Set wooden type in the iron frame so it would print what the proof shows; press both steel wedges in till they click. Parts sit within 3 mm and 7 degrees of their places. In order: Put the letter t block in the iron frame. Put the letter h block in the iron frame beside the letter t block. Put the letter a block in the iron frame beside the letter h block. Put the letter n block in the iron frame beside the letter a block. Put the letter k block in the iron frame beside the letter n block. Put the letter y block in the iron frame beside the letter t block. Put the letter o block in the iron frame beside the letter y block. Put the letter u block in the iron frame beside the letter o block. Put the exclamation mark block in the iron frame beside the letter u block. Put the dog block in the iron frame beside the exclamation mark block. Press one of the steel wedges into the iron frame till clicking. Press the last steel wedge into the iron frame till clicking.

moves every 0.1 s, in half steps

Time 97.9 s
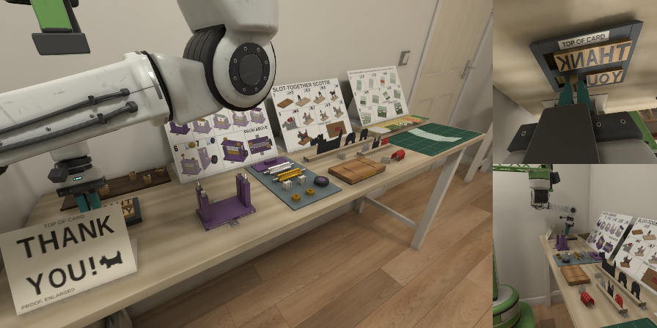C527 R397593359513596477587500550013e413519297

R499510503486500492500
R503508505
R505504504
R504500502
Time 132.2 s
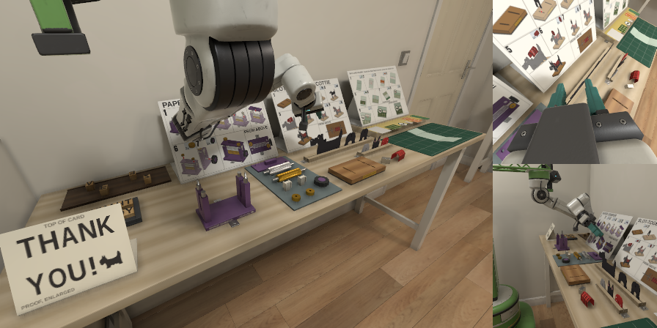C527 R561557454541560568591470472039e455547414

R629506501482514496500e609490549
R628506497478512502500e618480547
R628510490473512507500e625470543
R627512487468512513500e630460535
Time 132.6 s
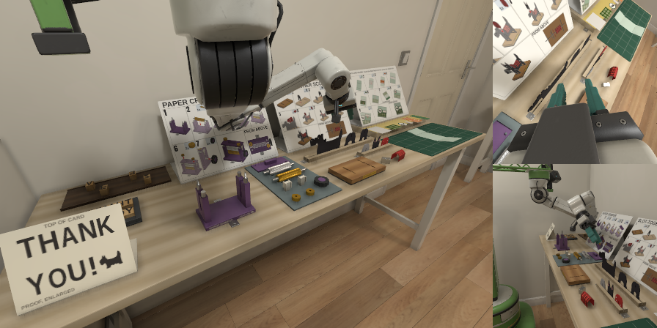C527 R586558453545571555589467470039e481543425

R624514483466512520500
R621516480467512523500
R615522475469510525500
R609528475469508525500
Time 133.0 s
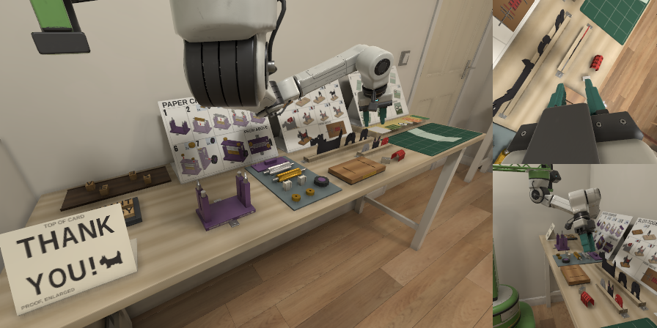C527 R613563448535588532592475470039e512533427

R593544475472506526500
R575560480476504525500
R552576484478502527500e608492448
R522586490479502529500e591498446
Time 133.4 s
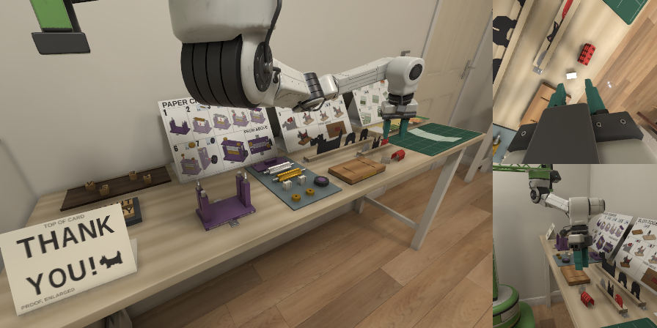C527 R630575443516598512595488471039e540528418

R501586496480500526500e573500449
R494568500485498521500e558494455
R495548497491500513500e541492468
R496526501497500505500
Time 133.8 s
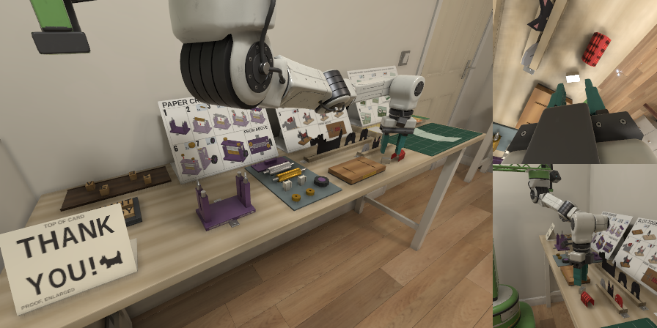C527 R630591442500600499596500471039e553527408

R499514502
hold
R500502500
hold
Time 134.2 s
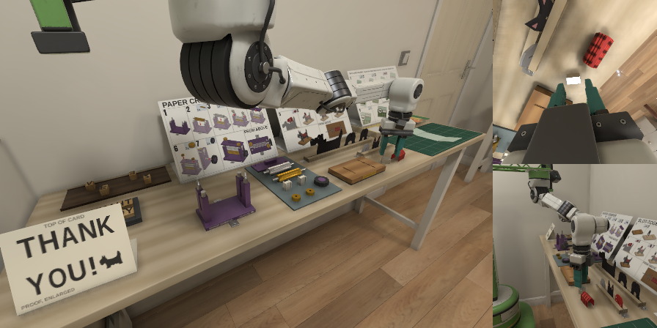C527 R630592442500600500596500472039e554527408

hold
hold
R496506499501512502500
R493512498501520502500
R496514499500516500500
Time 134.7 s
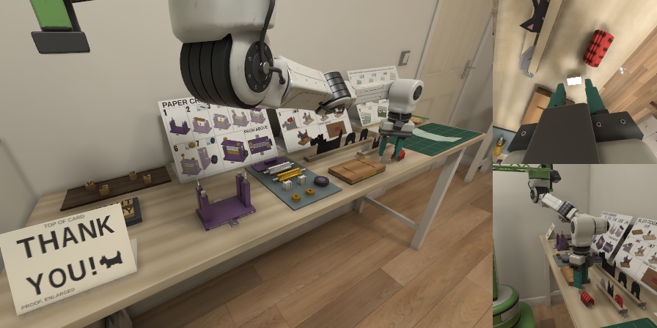C527 R629593442500600500593500464039e554528408

R498514501
R500514500
R500516500500500500480
R500512500
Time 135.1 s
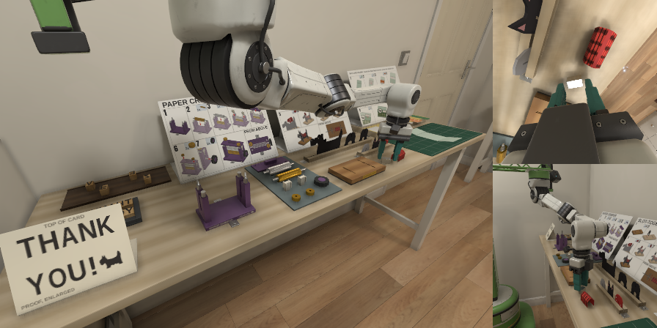C527 R628597442500600500592500462039e554529407

hold
hold
hold
hold
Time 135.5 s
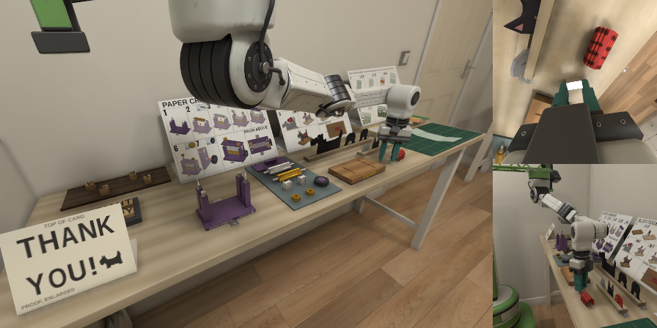C527 R629597442500600500592500462029e554529407

hold
hold
R500486500
R500472500
R500454500
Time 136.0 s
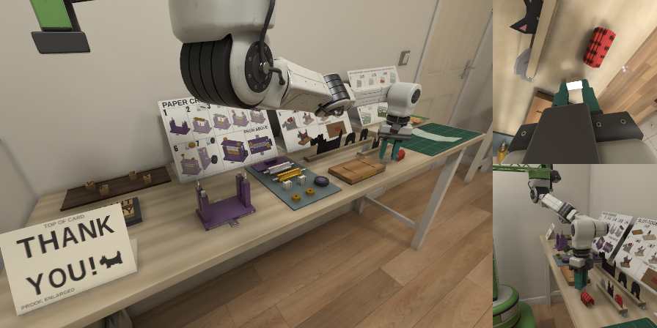C527 R629595442500600500592500462028e553529408

R500444500
R500444500503500497500
R502448501507502494500
R502434506512504484500e454498537
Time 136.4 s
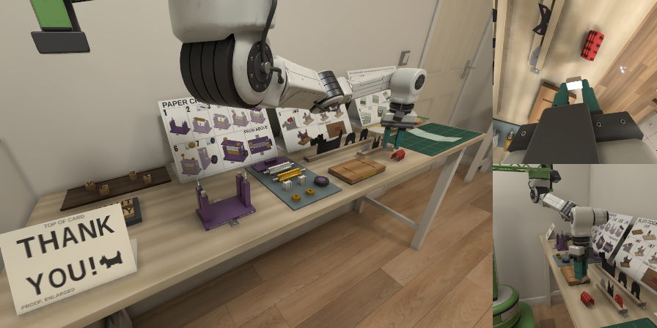C527 R629583442502600503592499461028e550527412

R502412506520506474500e431500550
R480400512525506469500e408500558
R457398518527506470500
R428418526530506471500
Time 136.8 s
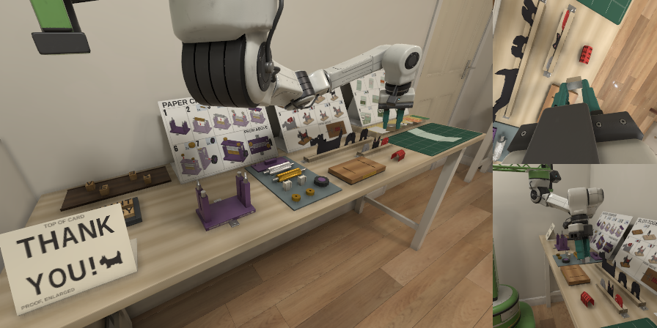C527 R625563445524595520589487456028e531527423

R407442531533506475500
R391462534536504478500
R383470534538504481500e354536512
R378478531540502485500e352534498
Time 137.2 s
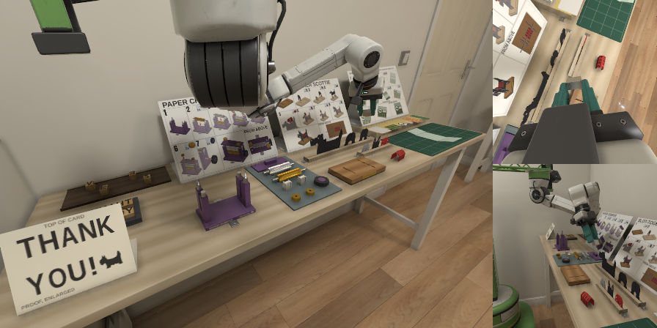C527 R602553452540581543584485449028e501535429

R377482527538502488500e357532485
R377484521538500494500e367524476
R374488517535498501500e373518468
R373490513531496508500e382508463
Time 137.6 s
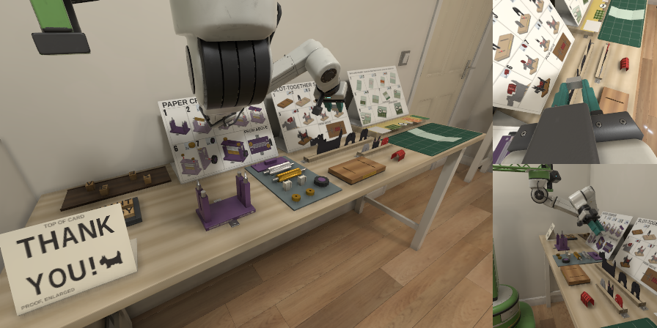C527 R579550456545565561584493445028e471540424

R371492512525494514500e388498460
R371494506520494520500e393486458
R370496502516494523500e396478453
R369498498511492526500e402472452
